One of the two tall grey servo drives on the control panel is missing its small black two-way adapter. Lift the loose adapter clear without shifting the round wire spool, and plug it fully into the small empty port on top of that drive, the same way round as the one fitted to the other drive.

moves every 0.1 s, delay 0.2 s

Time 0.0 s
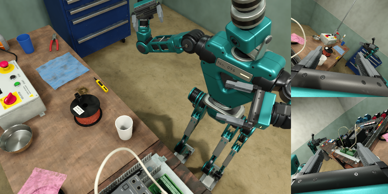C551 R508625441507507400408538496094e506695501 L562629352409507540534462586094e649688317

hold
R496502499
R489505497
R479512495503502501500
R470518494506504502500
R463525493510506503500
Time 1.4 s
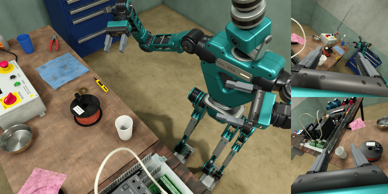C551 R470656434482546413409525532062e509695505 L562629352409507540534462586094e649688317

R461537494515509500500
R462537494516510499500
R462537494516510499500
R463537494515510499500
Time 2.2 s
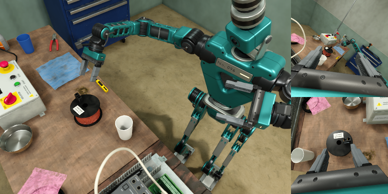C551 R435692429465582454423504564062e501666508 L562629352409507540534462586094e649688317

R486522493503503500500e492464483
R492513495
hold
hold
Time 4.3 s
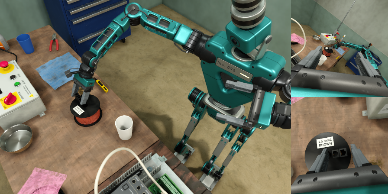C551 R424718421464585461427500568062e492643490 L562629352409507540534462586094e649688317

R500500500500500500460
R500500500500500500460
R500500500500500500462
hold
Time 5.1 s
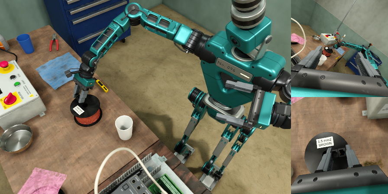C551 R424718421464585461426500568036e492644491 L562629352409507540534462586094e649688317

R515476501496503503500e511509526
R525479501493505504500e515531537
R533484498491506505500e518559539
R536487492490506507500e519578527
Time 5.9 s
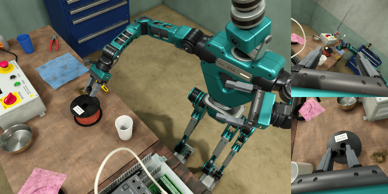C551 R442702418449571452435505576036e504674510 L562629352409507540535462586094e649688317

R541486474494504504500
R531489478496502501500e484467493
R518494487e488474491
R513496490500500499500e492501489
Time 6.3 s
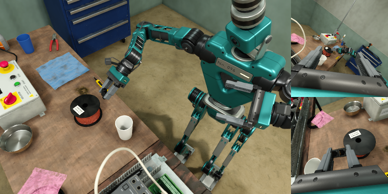C551 R461696409438560449442509581036e503677509 L562629352409507540535462586094e649688317

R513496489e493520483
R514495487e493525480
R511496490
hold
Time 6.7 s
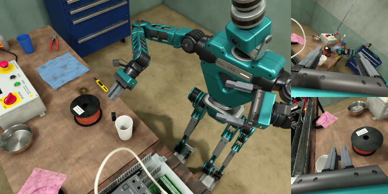C551 R469693403438559449443510581005e498678501 L562629352409507540534462586094e649688317

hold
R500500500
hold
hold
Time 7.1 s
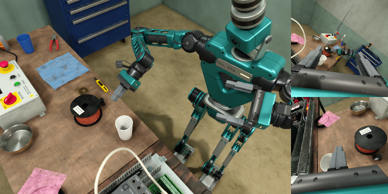C551 R471692401438559449442510581000e498680499 L562629352409507540534462586094e649688317

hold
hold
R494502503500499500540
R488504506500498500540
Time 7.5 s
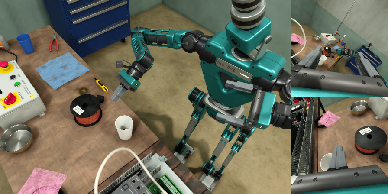C551 R471692401438559449442510581000e498680499 L562629352409507540534462586094e649688317

R488505508500497500540e505462521
R491505507501495500540e505433520
R492505507501493500540e508419513
R492506509501493500536e511434505
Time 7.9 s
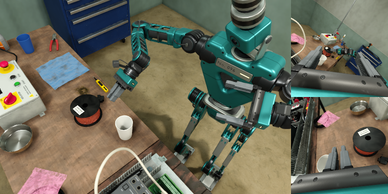C551 R467694403439559447440510580016e499671505 L562629352409507540534462586094e649688317

R488507516501490500500
R487512523502485500500
R486513527502483500500
R487512527502483500500
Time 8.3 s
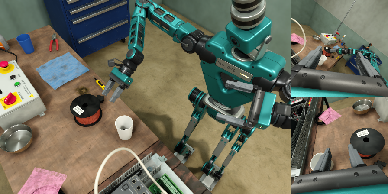C551 R463697408446560441431508572052e504641509 L562629352409507540535462586094e649688317

R488512526502483500500
R489513526502483500500
R489513526502483501500
R489514526502482501500e491498486
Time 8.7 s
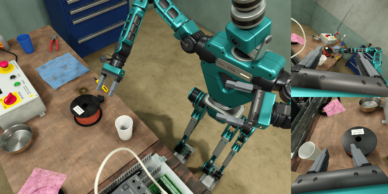C551 R457702420462562432415506552061e511623506 L562629352409507540535462586094e649688317

R490515526502482500500e487504486
R490517527502483500500e484506482
R490517526502483501500e482510481
R490518525501484502500e481515483
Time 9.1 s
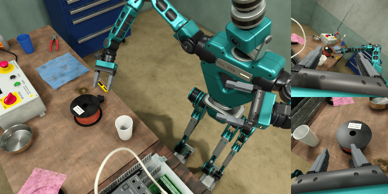C551 R451710434484565426403503524061e505621495 L562629352409507540534462586094e649688317

R490519523501485502500e480520484
R491520520501487501500e481523485
R493520513501491500500e485521487
R495518507501496500500e490518494
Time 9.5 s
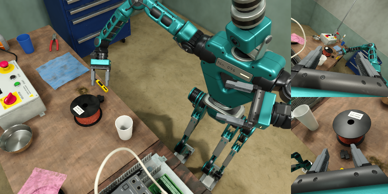C551 R447717444498566425400500503061e498626490 L562629352409507540534462586094e649688317

R497510503500499501500e496510500
R499503501
hold
hold
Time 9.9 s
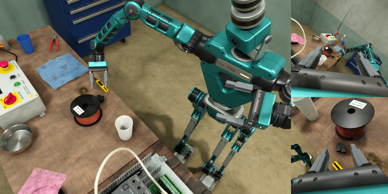C551 R445724448505567426400500494061e493634487 L562629352409507540534462586094e649688317

R500505496
R501510493501500500500
R501517489
R501521486501500500500
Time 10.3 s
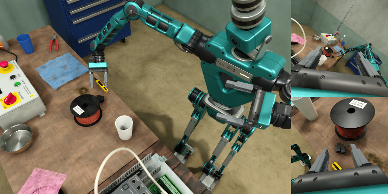C551 R445725446504567426400500494061e493634487 L562629352409507540534462586094e649688317

R501522487
R501519489
R500515491
R500510493
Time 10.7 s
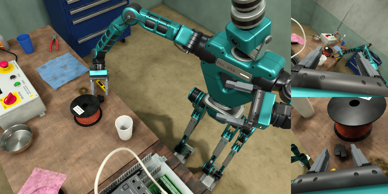C551 R446734441505568427400500494061e491640485 L562629352409507540534462586094e649688317

R500505497
hold
hold
R500500500500500500460
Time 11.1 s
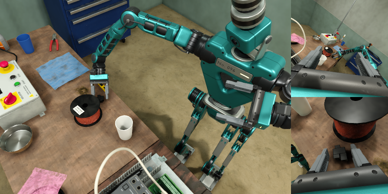C551 R446738439504568427400500494061e489644484 L562629352409507540534462586094e649688317

R500500500500500500460
R500500500500500500460
R500500500500500500460
R500500500500500500460
R500500500500500500462
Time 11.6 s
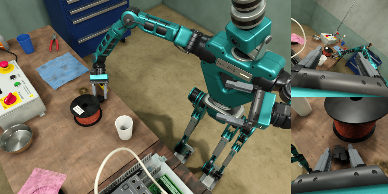C551 R445738439504568427400500494043e489644484 L562629352409507540534462586094e649688317

hold
hold
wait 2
R500494500
R501488500500500501500
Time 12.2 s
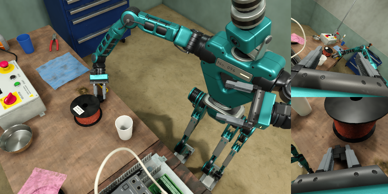C551 R445738439504568427400500494034e489644484 L562629352409507540534462586094e649688317

R503485500500500505500
R506484501500500509500
R513484502501499512500
R519484502503499515500
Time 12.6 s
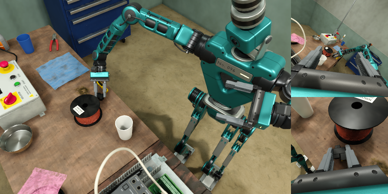C551 R446733439500568427400494494034e491639485 L562629352409507540535462586094e649688317

R522485500504499516500
R523487497505499516500
R522489495507499515500
R521490494508499514500
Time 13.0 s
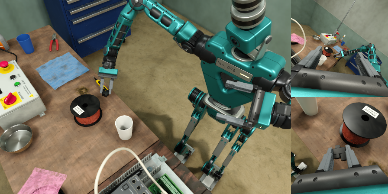C551 R455726439485570430404472492034e499628493 L562629352409507540535462586094e649688317

R519491494509499514500
R518492493510499513500
R516494492511499512500
R514495492512499512500e510524524
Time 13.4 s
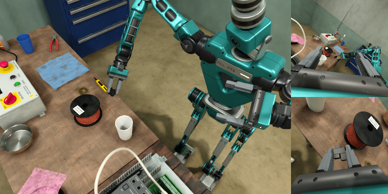C551 R464722437470574439413453486034e509624504 L562629352409507540535462586094e649688317

R512496492513499512500e502519513
R509497493513500511500e495516504
R506498493513500510500e489515497
R505499494514500510500
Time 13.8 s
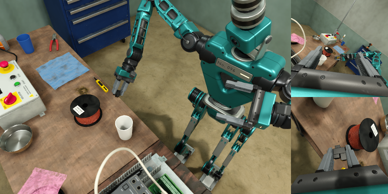C551 R470720433457577453423442475034e513633515 L562629352409507540535462586094e649688317

R503500496515500509500
R501501497515500508500
R499503498515500507500
R497504499516500506500
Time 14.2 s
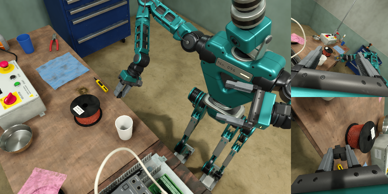C551 R472720430445579472432439459034e506645512 L562629352409507540534462586094e649688317

R495505501517500505500
R493505503517500504500
R491506504517500503500
R489507505517500502500
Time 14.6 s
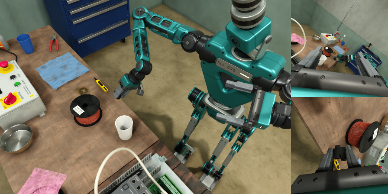C551 R471722430440579489437444446034e501658508 L562629352409507540534462586094e649688317

R487509507517500501500
R487510508516500500500
R486510509516499498500
R485511510517499497500
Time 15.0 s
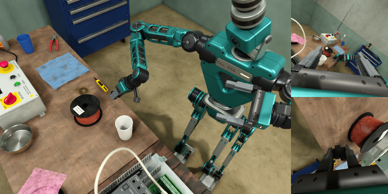C551 R466725433438578510438459433034e498674502 L562629352409507540534462586094e649688317

R485512511517499497500
R485512511516499496500
R488511510514499495500
R491509508512499496500
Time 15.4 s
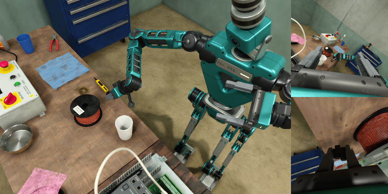C551 R459730437442576529438481424034e496681496 L562629352409507540534462586094e649688317

R494507506510499497500
R498505503507499497500
R500502501
hold
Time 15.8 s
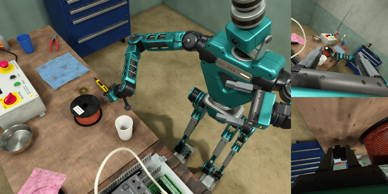C551 R456734441446573541438498421034e495685491 L562629352409507540534462586094e649688317

R500500500
hold
R500501500
R500503500e498497499
R500506500e498496499
R500506500e499498499
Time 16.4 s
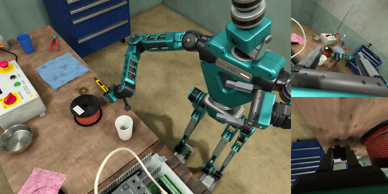C551 R456735441446573542438500421034e495685490 L562629352409507540534462586094e649688317

R500506500e499498499
R500505500
R499502500
R500501500
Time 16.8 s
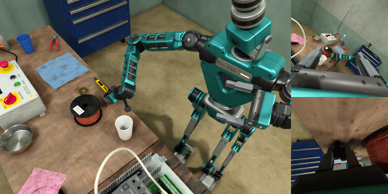C551 R456737441446573542438500421034e494685490 L562629352409507540535462586094e649688317

R500502500500500500527
hold
hold
hold
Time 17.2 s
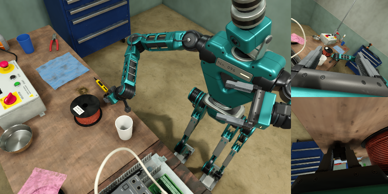C551 R456738441446573542438500421037e494685490 L562629352409507540535462586094e649688317

R500499500
hold
R500499500
R500494500499500499500
R500489500498500497500
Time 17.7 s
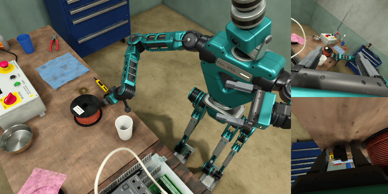C551 R456738441446573542438500421061e494685490 L562629352409507540534462586094e649688317

R499488501496500494500
R499491500493500491500
R500493500491500489500
R500494501490500487500
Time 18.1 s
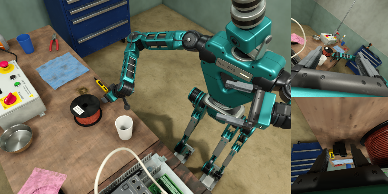C551 R455734441450577539438500421061e494682491 L562629352409507540535462586094e649688317

R499495501490500487500
R499495501490500487500
R499495501490500487500
R499496501490500487500
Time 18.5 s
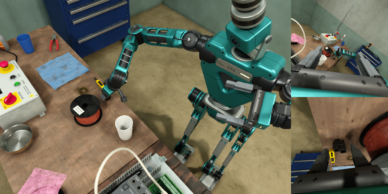C551 R455731441466590527438500421061e495675497 L562629352409507540535462586094e649688317

R499497501490500487500
R498497501490500487500
R498497501490500487500
R499498501490500487500
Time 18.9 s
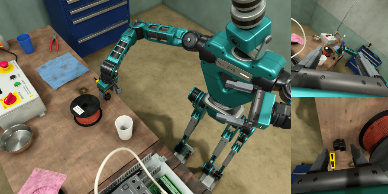C551 R455730441485598512438500421061e496670501 L562629352409507540535462586094e649688317

R499498501490500487500
R498498502490500487500
R498499502490500487500
R499499501490500487500
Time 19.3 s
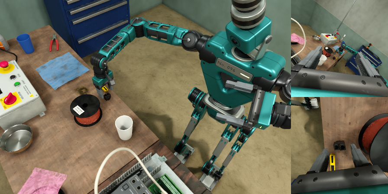C551 R454728442505600496438500421061e497668502 L562629352409507540535462586094e649688317

R499500501490500487500
R498500501490500487500
R498500501491500488500
R499500501492500489500
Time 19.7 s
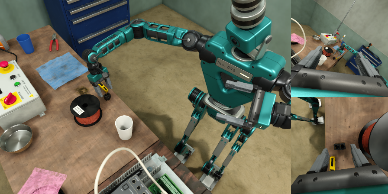C551 R453728443525595481438500421061e496670500 L562629352409507540535462586094e649688317

R499500500493500492500
R500500500496500495500
R500500500498500497500
R500500500
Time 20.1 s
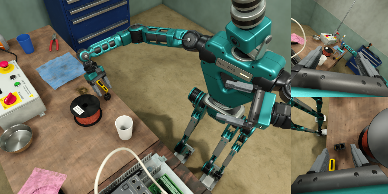C551 R453728443540586469438500421061e495675496 L562629352409507540534462586094e649688317

hold
hold
R502505499
R504511497
